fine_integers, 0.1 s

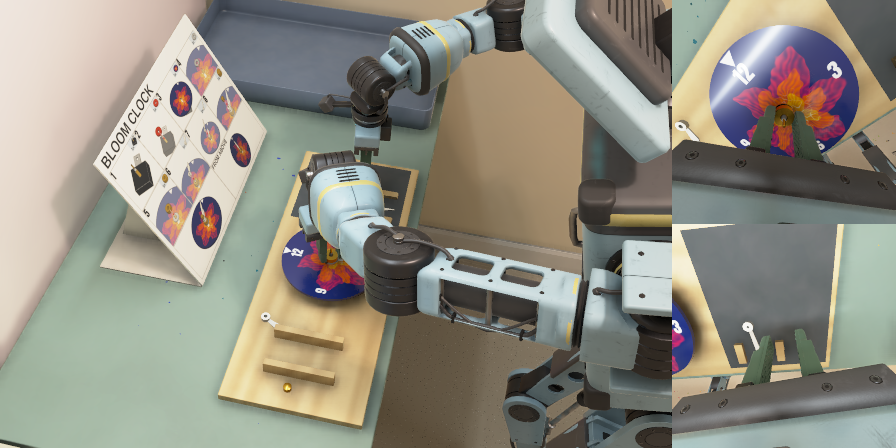R 483 -291 885, 0 0 -100, 15 -99 0, 29. L 500 -63 863, 0 0 -100, -84 -54 0, 23. Base. Camera 301 901 2031, 13 -66 -74, -97 -23 3
48337,-29123,88535,31316,2406,-41,2853,50000,-6299,86345,27546,-15055,27,2283,0,0,0

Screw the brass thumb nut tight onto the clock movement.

48332,-29114,88530,31317,2409,-42,2853,50000,-6300,86347,27609,-14939,27,3783,2,-17,0
